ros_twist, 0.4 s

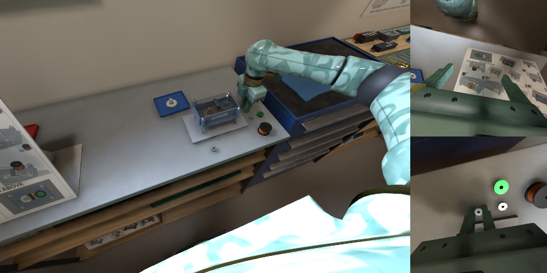R 532 -338 834, 0 0 -100, -100 -3 0, 17. L 402 337 1106, 0 -1 -100, 1 100 -1, 110. Base. Head -21 55. Camera 169 -26 1277, 53 -20 -82, -36 -93 0

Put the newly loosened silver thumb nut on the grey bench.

right_twist: {linear: {x: 0.000, y: 0.000, z: 0.000}, angular: {x: 0.00, y: 0.00, z: -0.01}}
right_gripper: {position: 0.032}
left_twist: {linear: {x: 0.000, y: 0.000, z: 0.000}, angular: {x: 0.00, y: 0.00, z: 0.00}}
left_gripper: {position: 0.110}
cmd_vel: {linear: {x: 0.000, y: 0.000}, angular: {z: 0.000}}
head: {pan: 0.00, tilt: 0.00}
